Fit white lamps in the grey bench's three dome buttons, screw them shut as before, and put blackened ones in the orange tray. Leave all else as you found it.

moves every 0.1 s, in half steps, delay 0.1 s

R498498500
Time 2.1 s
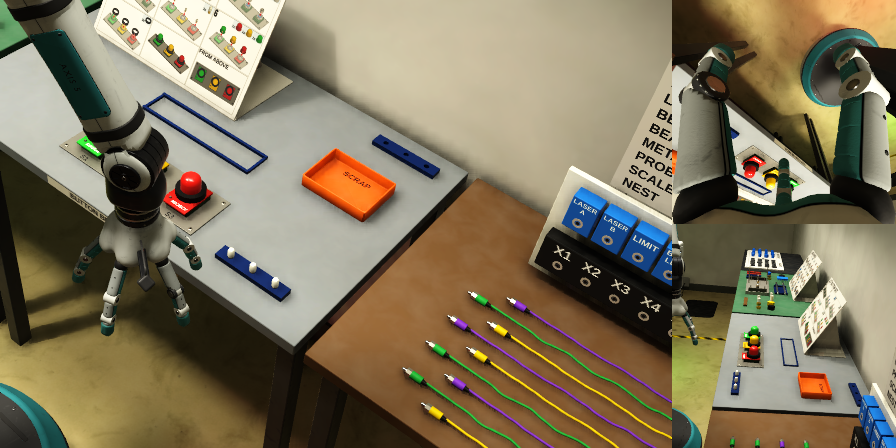C545 R462762472500600500423500563158t500410647i585472647m553573647r447573647l415472647e410612482

B501497500
B503488500
B506476500
B509465500
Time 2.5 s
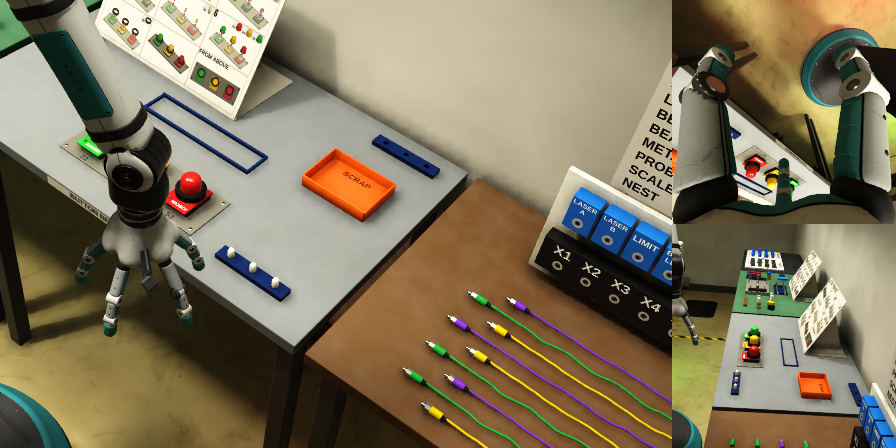C545 R464761471500600500423500563158t500410647i585472647m553573647r447573647l415472647e412612481

B511455500
B513447500
B514441500
B515438500
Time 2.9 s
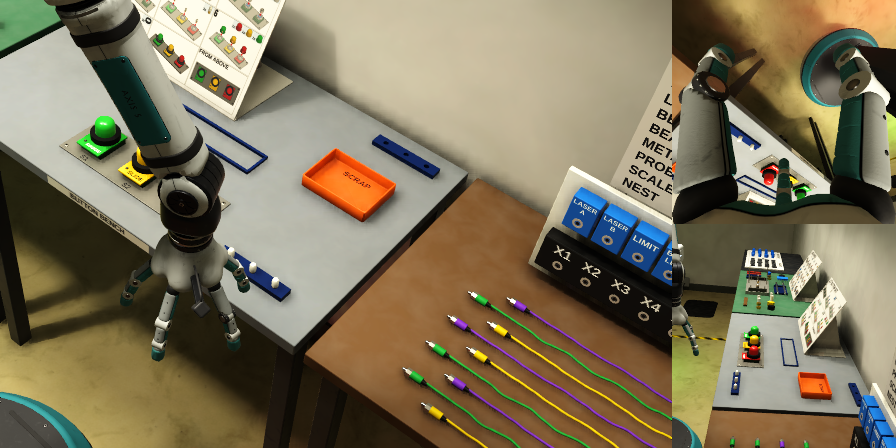C545 R487762460500600500423500563158t500410647i585472647m553573647r447573647l415472647e435612470

B516437500
B515439500
B514442500
B513448500
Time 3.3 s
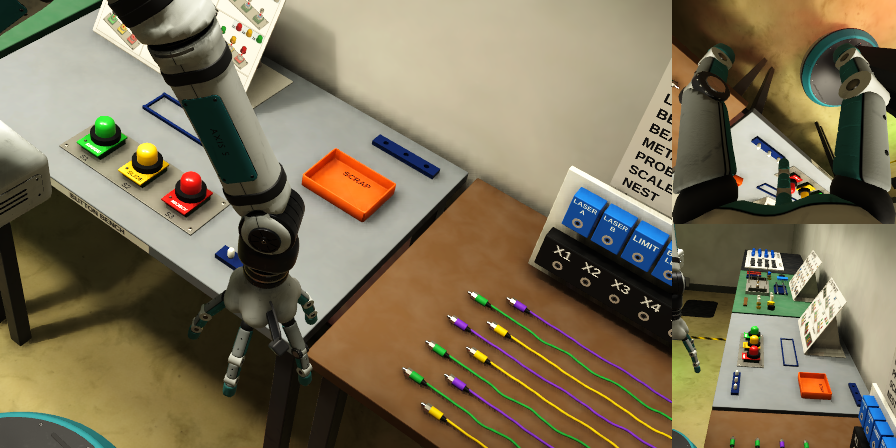C545 R510762449500600500423500563158t500410647i585472647m553573647r447573647l415472647e454612461

B511456500
B508466500
B505477500
B503489500
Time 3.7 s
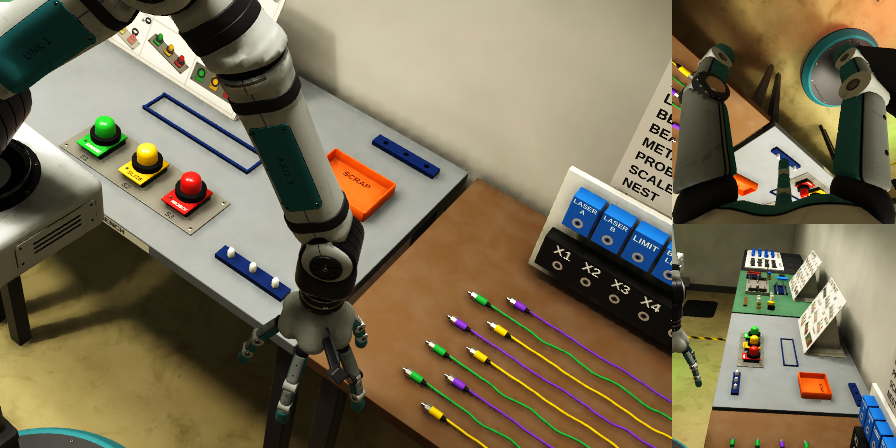C545 R526762441500600500423500563158t500410647i585472647m553573647r447573647l415472647e472612452

hold
hold
hold
hold
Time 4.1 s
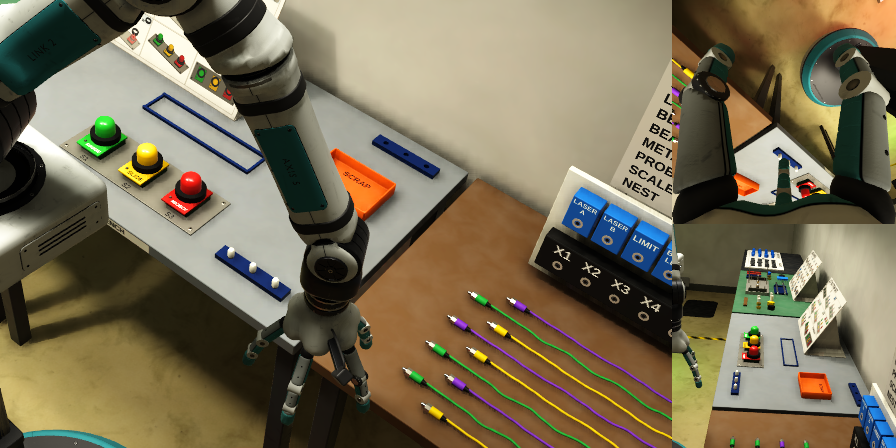C545 R527762441500600500423500563158t500410647i585472647m553573647r447573647l415472647e475612451

hold
hold
hold
R486500524500538500500t500501500i499500500l501500500
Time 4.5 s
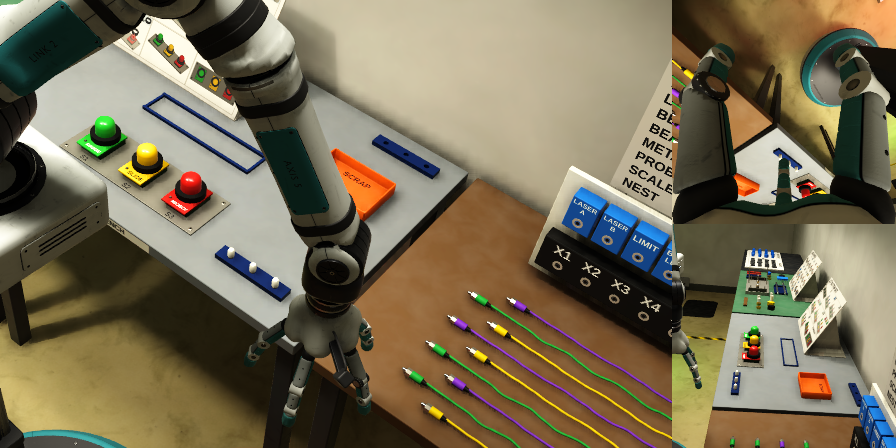C545 R527762441500600500423500563158t500410647i585472647m553573647r447573647l415472647e475612451

R474502548500578500500t500504500i496501500m497497500r502497500l504501500
R466504568500588500500t500507500i493502500m495494500r505494500l507502500
R462504578500586500500t500509500i491503500m494492500r506492500l509503500
R458504582500584500500t500510500i491503500m494492500r506492500l509503500
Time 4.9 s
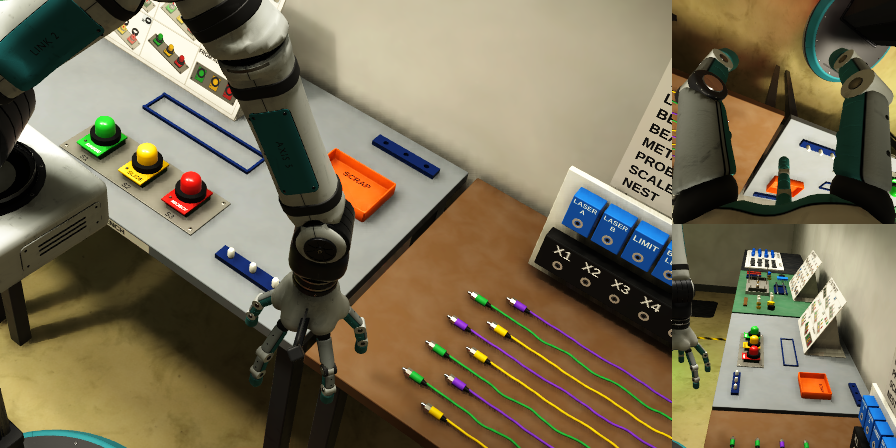C545 R521763454500600500473500596148t500418647i578474647m548566647r452566647l422474647e474610458

R458504582500582500500t500508500i491503500m494492500r506492500l509503500
R458504582502580500500t500506500i490503500m494492500r506492500l510503500
R460504582502580500500t500505500i490504500m494491500r506491500l510504500
R458504580500580500500t500506500i490504500m494491500r506491500l510504500
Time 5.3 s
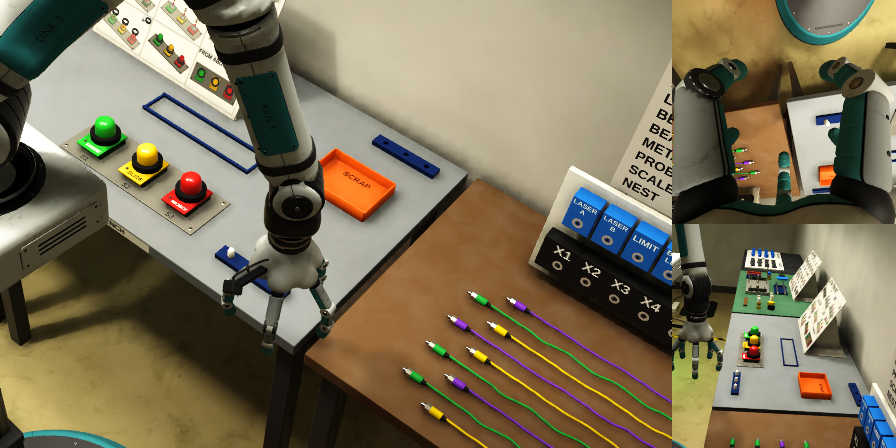C545 R512764472500600500533500594124t500428647i566478647m540556647r459556647l434478647e471608468

R458504582500578500500t500507500i490504500m494491500r506491500l510504500
R458504582502578500500t500508500i489503500m494491500r506491500l510503500
R458506582502578500500t500508500i489503500m493491500r507491500l511503500
R460506580502576500500t500508500i490503500m494492500r506492500l510503500
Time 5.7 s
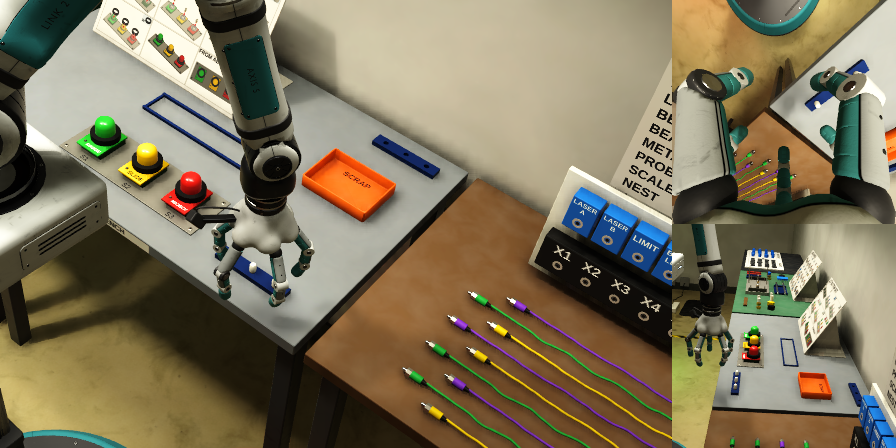C545 R504765488500600499575500566103t500436647i555482647m534546647r466546647l445482647e469607476

R460504580502576500500t500508500i496502500m497496500r503496500l504501500
R460504580502576500500t500508500i497501500m498497500r502497500l504501500
R460506582502576500500t500504500
R460506580502574500500t500505500
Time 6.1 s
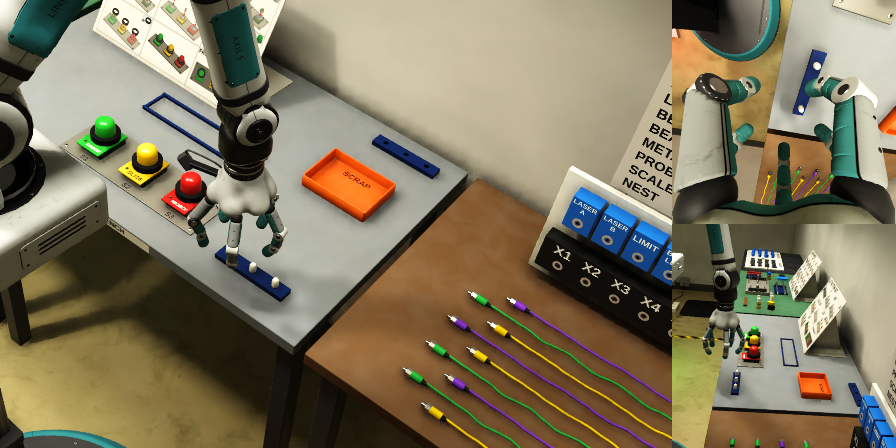C545 R494767508501600499600500508086t500446647i548485647m529540647r470540647l453484647e464608491

R460506578502574500500t500503499i496501499m498497499r503497499l504501499
R462508576502574500500t500501500i499500500m500499500r501500500l500500499
R462510576502574500500t500501500i499500500m500499500r500499500l500501500
R462512576502576500500t500502500i501500500m501501500r499501500l498500500
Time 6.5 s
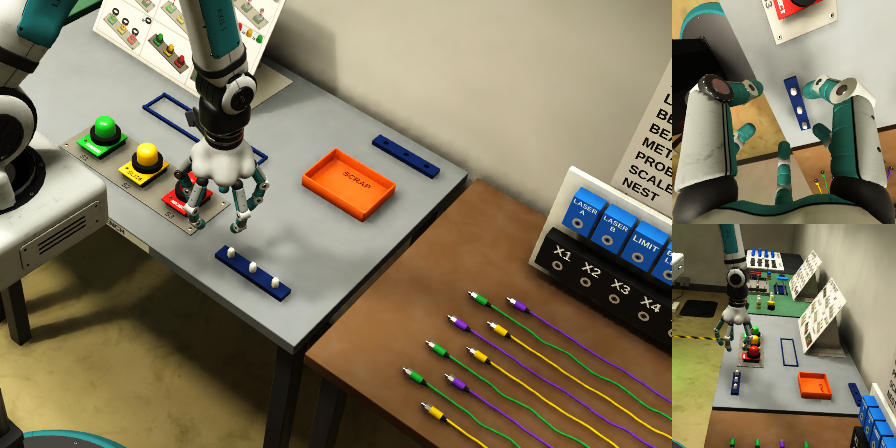C545 R486768523501600499592499460082t500449647i546485647m528539647r472539647l455485646e460610499

R462512578502578500500l499500500
R462514580502580500500
R460516580502582500500
R462516574502584502500
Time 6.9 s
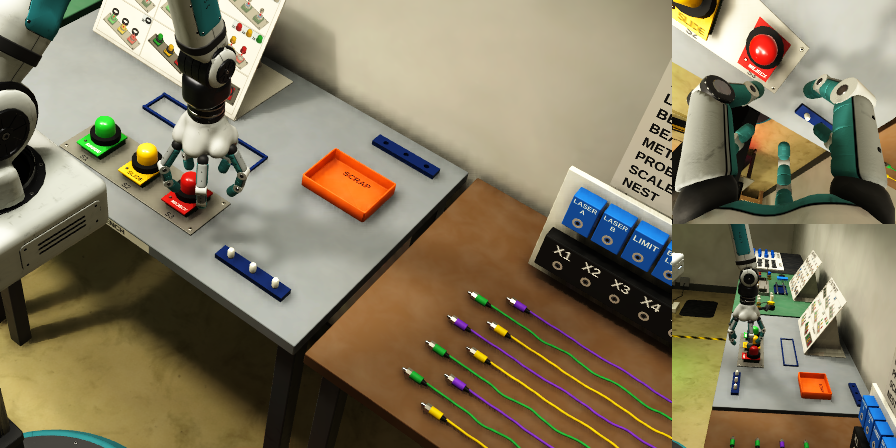C545 R478772541501600499554499416082t500451647i546485647m529540647r471540647l453485646e455613510

R466514566502586500500
R474512554502588500500
R478510540502588500500
R488504522502562500500
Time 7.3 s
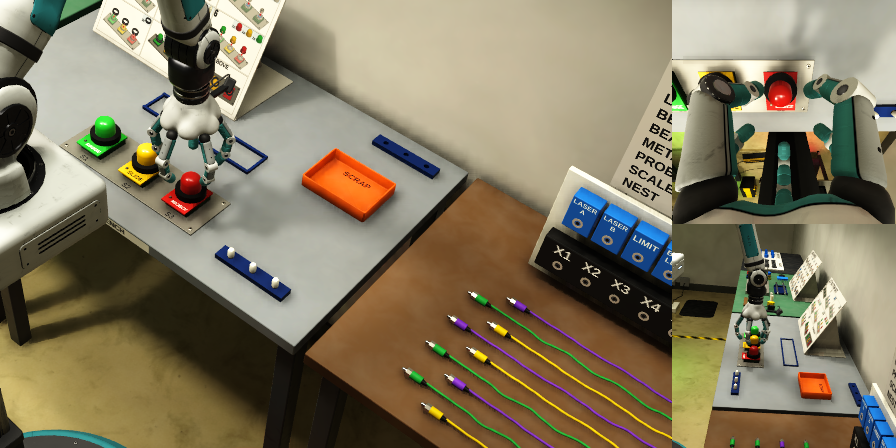C545 R470775555500600499483499401082t500451647i547485647m529540647r471540647l453485646e450619520

R496500506502526500500
R500498498
R500498498500502500500
R500498498
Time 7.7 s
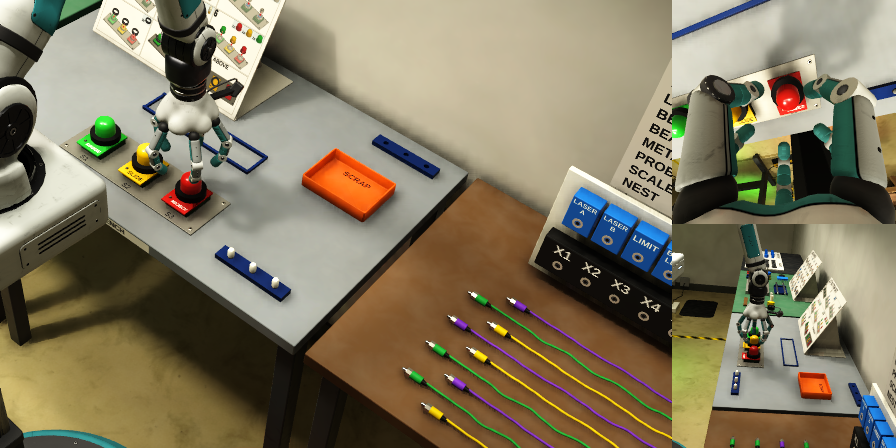C545 R469775557500600499471500404082t500451647i547485647m529540647r471540647l453485646e449619521

hold
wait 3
R500498494
hold
R502496496
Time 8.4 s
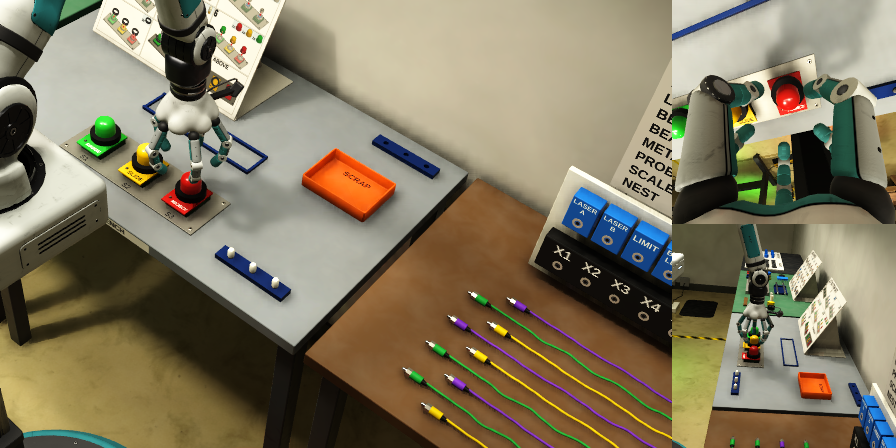C545 R469776556500600499471499404082t500451647i547485647m529540647r471540647l453485646e449619521

hold
hold
R502524496t500501500i499500500m499499500r501499500l501500500
R506548496t500505500i496501500m497496500r503496500l504501500
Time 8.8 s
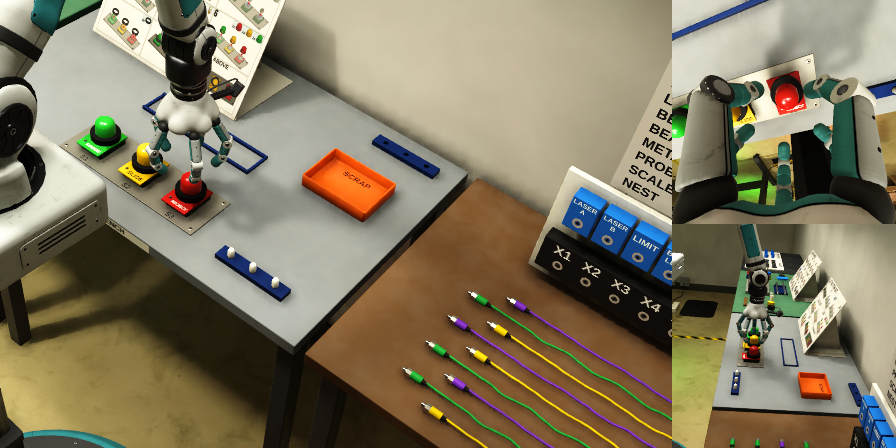C545 R470776556500600500471500404082t500451647i547485647m529540647r471540647l453485646e450621522

R508560496500502500500i495501500
R508560498t500505500i495502500m497496500r503496500l505501500
R506550496502502500500t500505500i495502500m497496500r503496500l505501500
R504536496502502500500t500505500i495502500m497496500r503496500l504502500
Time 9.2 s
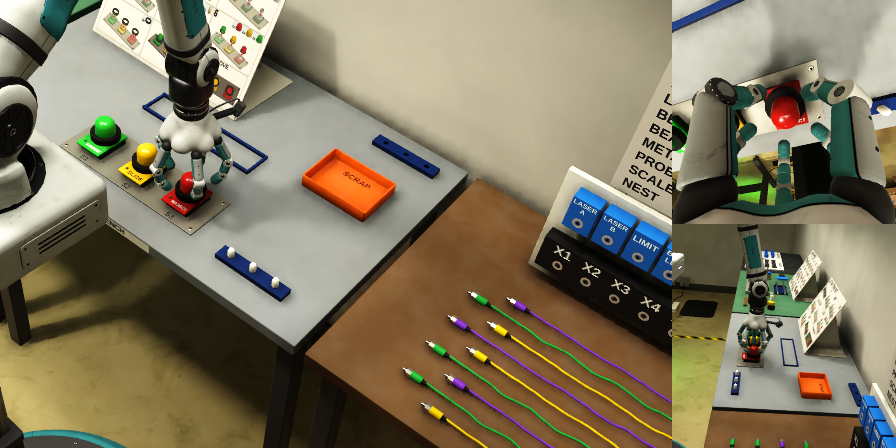C545 R471787556500600499470499404073t500456647i542486647m526536647r474536647l457486646e454629526

R502518496t500505500i495502500m497496500r503496500l504502500
Rt500505500i495502500m497496500r503496500l504502500
Rt500505500i495501500m497496500r503496500l504501500
R500498498500498500500t500505500i495501500m497496500r503496500l504501500
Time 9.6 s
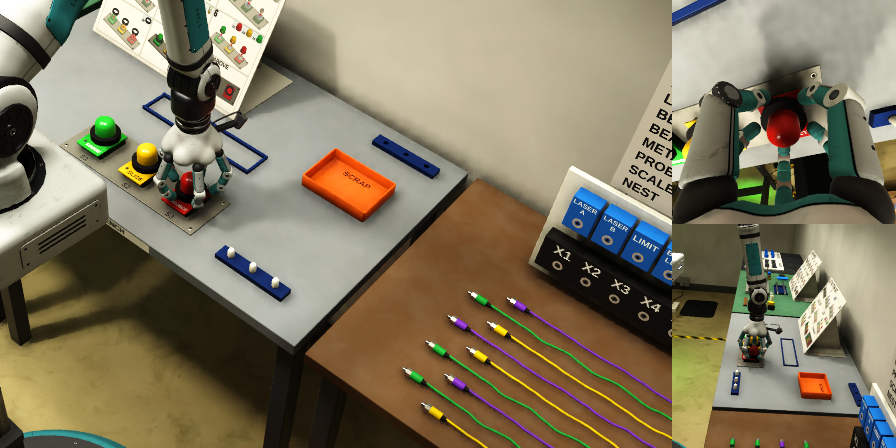C545 R472793556500600500470500405060t500462647i536488647m523531647r477531647l462488646e456633528

Rt500505500i495501500m497496500r503496500l504501500
Rt500501500i495502500m499499500r500499500l504501500
Rt500503499i496501499m497497499r502497499l503501499
Rt500508497i490503496m493491496r507490496l510503497
R498498496500498500500t500513494i483505492m489485492r511485492l516505493
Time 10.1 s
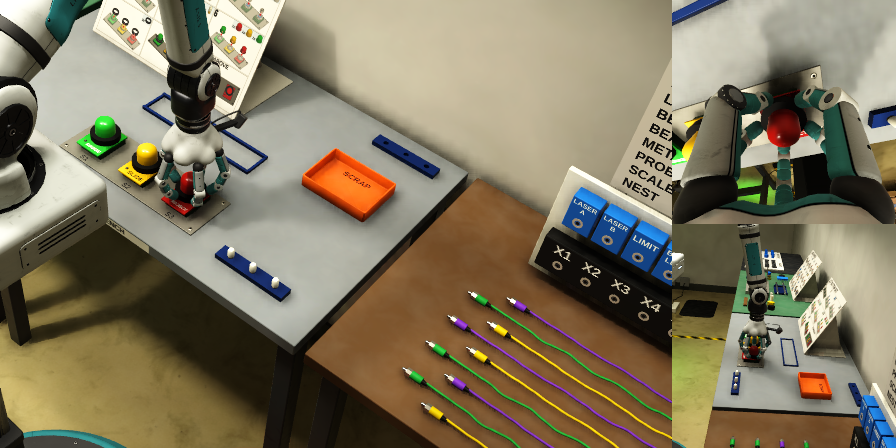C545 R472792556500600500470500404053t500466647i532490647m520529647r479529647l466489647e456633528

Rt500514495i482506492m489484492r512484492l518506493
Rt500513495l517506493
R500498496500496500500
R500498498500480500500
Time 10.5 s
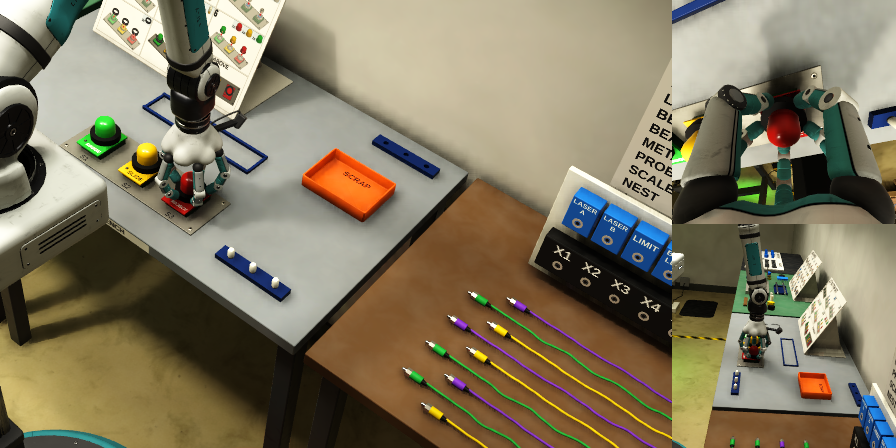C545 R472793556500600500471500404051t500467646i531489647m519528646r480527646l467489646e455633529

R500498498500458500500m490484493
R500498498500428500500
R500498496500404500500
R500498496500394500500
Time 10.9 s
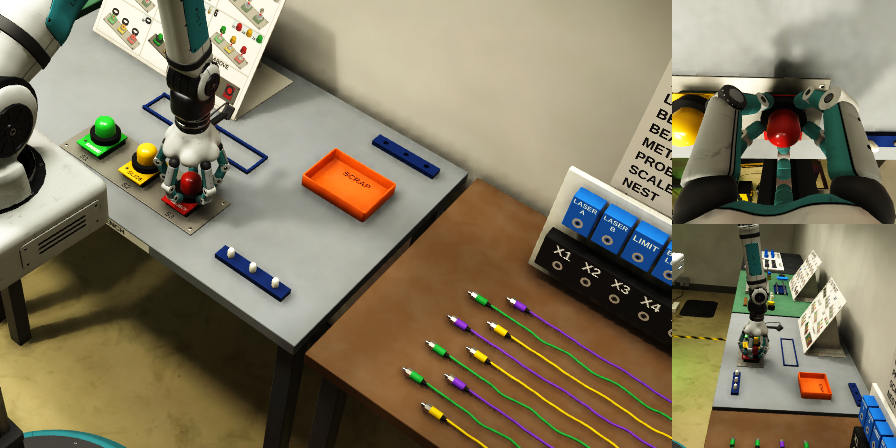C545 R472793556500600500512499401051t500467646i531490646m519528646r480527646l467489646e455633529

R500498496500394502500
R500498496500396502500
R500498496500396500500
R500498496500398500500
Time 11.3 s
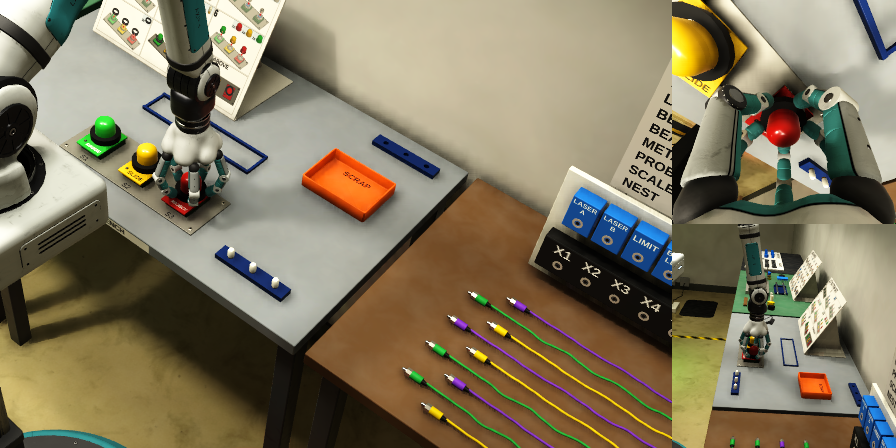C545 R472793556500600500584500446051t500467646i531489647m520527646r480527646l467489646e455633528

R500498496500398500500
R500498496500398500500
R500498496500398500500i483507492m491484493
R500498496500398500500
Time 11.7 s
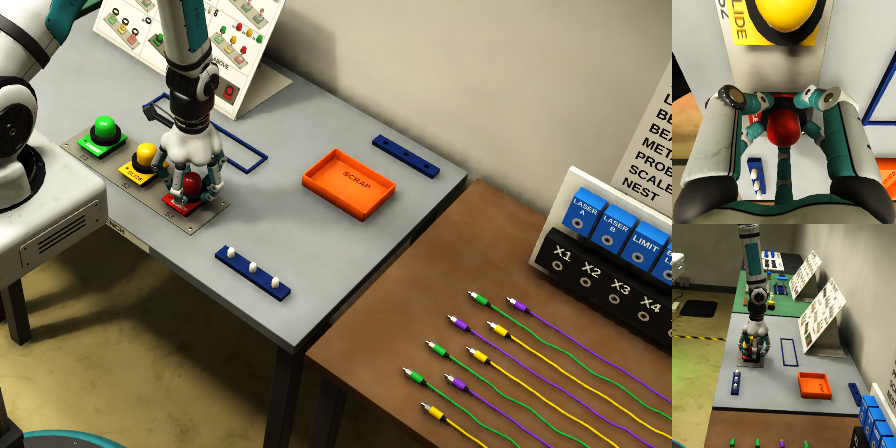C545 R471793556500600500598500520051t500467646i531489646m520527646r480527646l467489646e455633528

R502498496500398500500
R502498496500398500500
R500498498500398500500
R500498498500398500500
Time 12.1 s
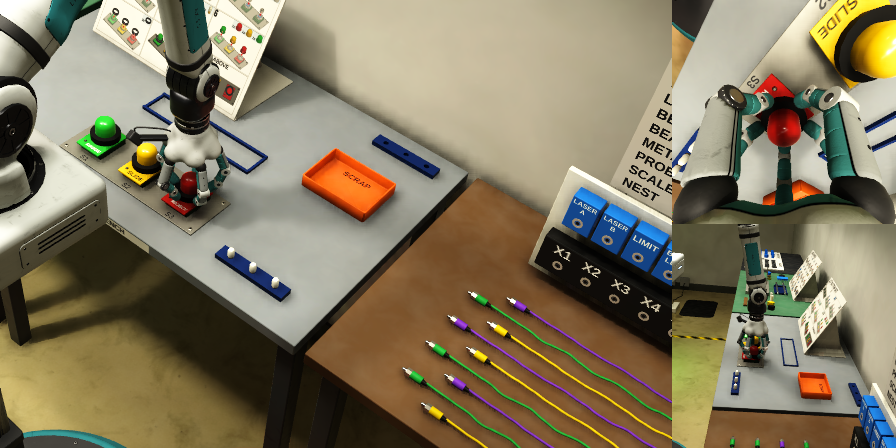C545 R471792556500600500557500582051t500467646i531489646m520527646r481528646l467490646e456633528

R502498498500398500500
R502498498500398500500i482508492r509484493l516504493
R502498498500398500500
R502498498500398500500
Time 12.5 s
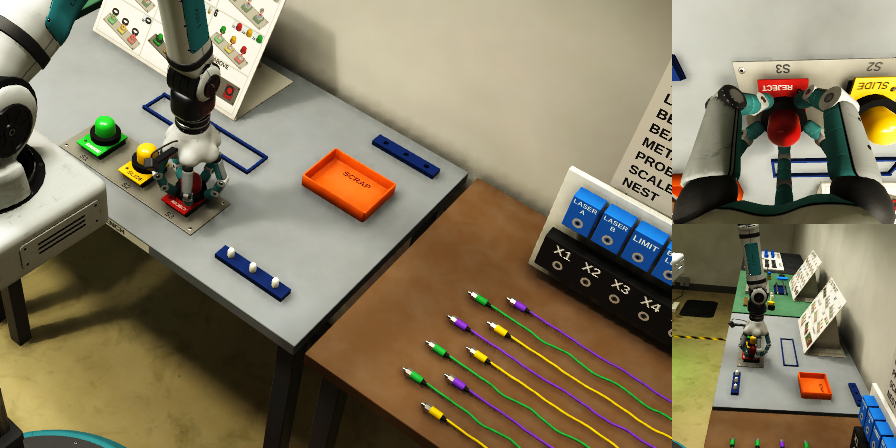C545 R471792556500600500483500599051t500467646i531489646m520527646r480527646l467489646e456633528

R500498498500398500500
R500498498500398500500
R502498498502396500500
R500498498502394500500
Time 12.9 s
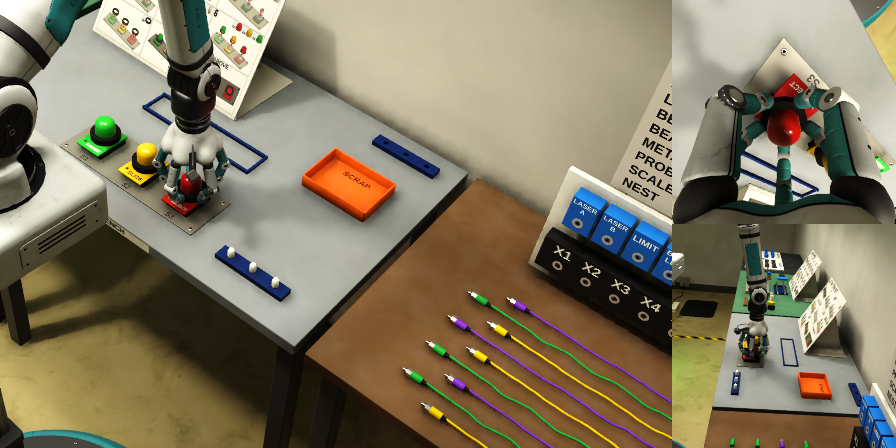C545 R471792556499600500419500559051t500467646i531490646m520527646r480527646l467489646e456633528

R500496498500394498500
R500498498500394498500
R500498498500392500500
R500496498500392500500
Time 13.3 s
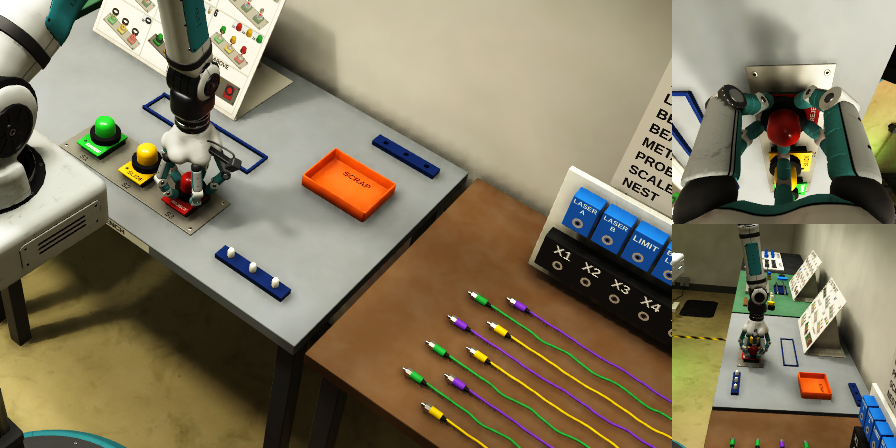C545 R472792556500600499402500482051t500467646i531490646m520527646r480527646l467489646e455633528

R500498498500394500500
R500498498502406500500r511486493l516506494
R500498498502446500500
R500498498500484500500
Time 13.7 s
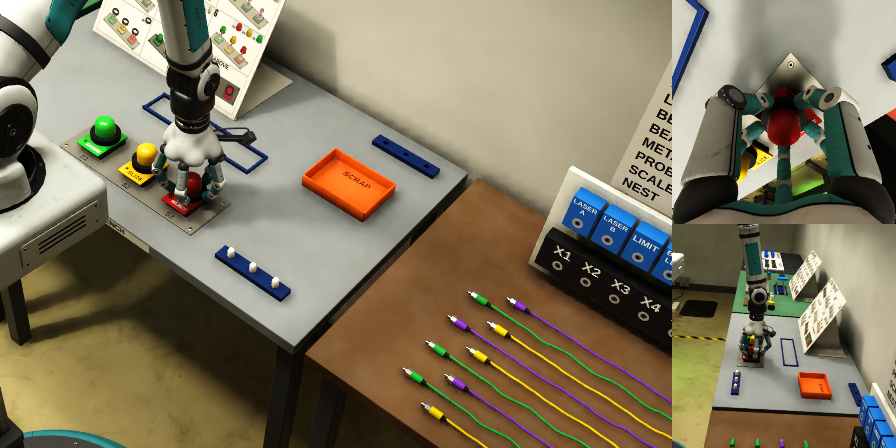C545 R472792556500600500431500428051t500467646i531490646m520527646r480527646l467489646e455633528

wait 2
Rt500509497i488505495m494489495r507490496l511503496
Rt500502499i497501499m498497499r502497499l503501499
Rt500499500i501500500m500501500r499500500l499500500
hold
R500498496500502500500t500499500m500501500r499500500l499500500
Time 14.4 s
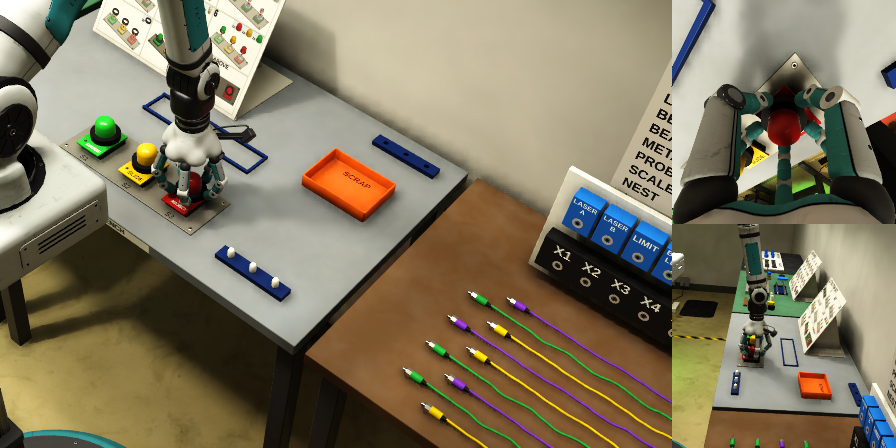C545 R472792556500600500431500427054t500465647i533489647m521529647r480529647l466489646e455633528

R500498496500510500500i501500500r500501500
R500498498500544500500t500496500i503499500m502503500r498503500l497499500
R500498498500584500500t500496500i504499500r497504500l496498500
R500498498502602500500r498502500l497499500
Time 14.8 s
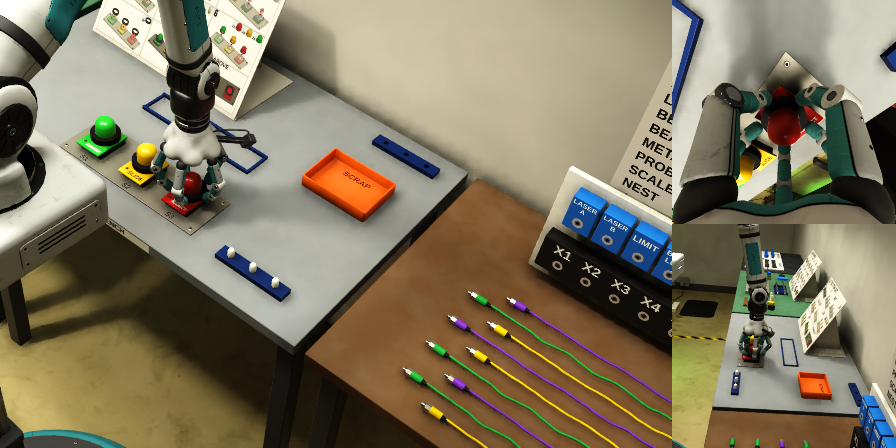C545 R471792556500600499411500454060t500462647i536488647m522531647r478531647l463488646e455633528

R500498496502604500500m501501500l499500500
R500498496500604500500
R500498498500606500500
R500498498500606500500
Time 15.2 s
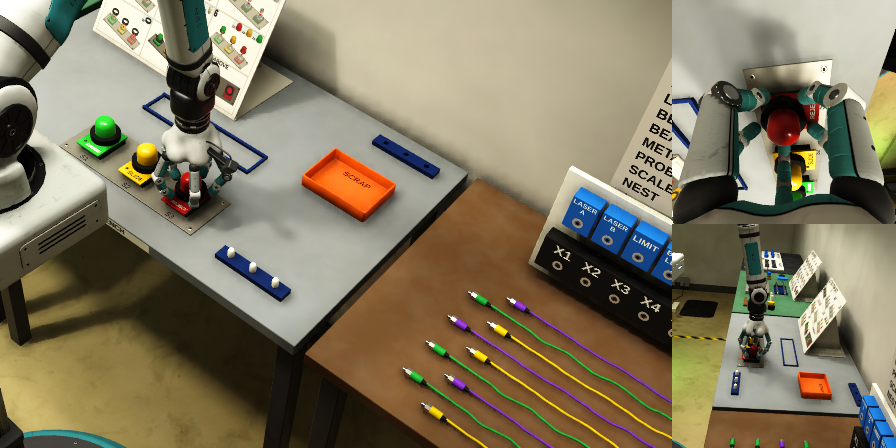C545 R471792556500600500402500521063t500461647i537488647m523532647r477532647l462488646e455633528

R500498498500604500500
R500498498500604500500
R500500498500606500500
R500500498500606500500
